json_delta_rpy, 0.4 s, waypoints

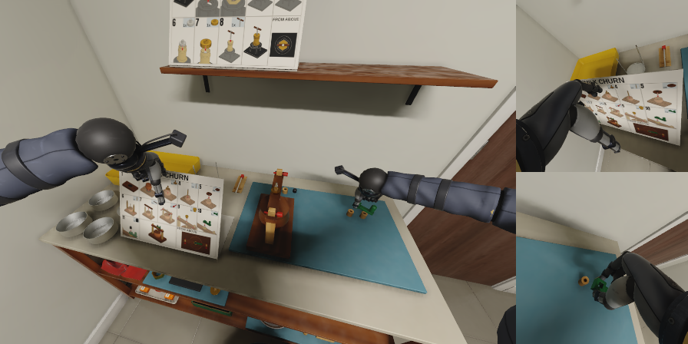R 522 -471 125, 0 -1 -100, 60 -80 0, 9, tips 15 30 124, 15 63 125, 6 45 62, -10 43 56, -22 41 51. L 522 201 316, 0 0 -100, -96 -26 0, 96, tips 15 13 123, 24 -106 124, 6 -106 125, -10 -40 66, -21 -39 59. Base. Camera 135 -13 647, 77 -12 -63, -15 -99 0

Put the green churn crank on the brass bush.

{"right": {"position": {"x": 7.2, "y": 71.0, "z": 38.0}, "rotation": {"roll": 0.2, "pitch": -0.2, "yaw": 26.1}, "grip": 0.00, "thumb": {"thumb_x": 1.7, "thumb_y": 19.7, "thumb_z": -6.6}, "index": {"index_x": 3.2, "index_y": -19.0, "index_z": -6.7}, "middle": {"middle_x": 0.0, "middle_y": -0.8, "middle_z": 0.7}, "ring": {"ring_x": -0.3, "ring_y": -0.5, "ring_z": 0.1}, "little": {"little_x": 0.6, "little_y": -0.8, "little_z": 0.3}}, "left": {"position": {"x": -0.2, "y": -0.1, "z": 0.1}, "thumb": {"thumb_x": 0.1, "thumb_y": 0.0, "thumb_z": 0.0}, "index": {"index_x": -0.1, "index_y": 0.6, "index_z": -0.1}, "middle": {"middle_x": -0.1, "middle_y": -0.2, "middle_z": 0.0}, "ring": {"ring_x": 0.1, "ring_y": -0.2, "ring_z": 0.5}, "little": {"little_x": 0.2, "little_y": 0.1, "little_z": -0.1}}, "base": {"forward": -0.1, "left": 0.0, "turn_left": 0.0}}
